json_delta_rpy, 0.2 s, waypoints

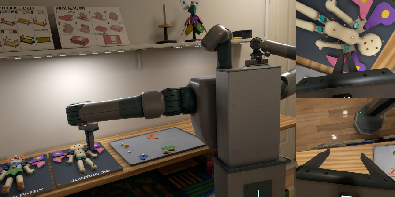R 419 -405 1112, 0 0 -100, 0 100 0, 128. L 554 629 816, 0 0 -100, 70 71 0, 15. Base. Camera -920 519 1356, 97 -18 -18, -19 -98 -8

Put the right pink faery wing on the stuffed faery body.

{"right": {"position": {"x": 0.7, "y": 0.9, "z": 0.0}}, "left": {"position": {"x": -0.4, "y": -0.6, "z": -10.0}, "rotation": {"roll": 0.1, "pitch": -0.1, "yaw": -0.1}, "grip": 0.04}, "base": {"forward": -0.1, "left": 0.0, "turn_left": 0.0}}
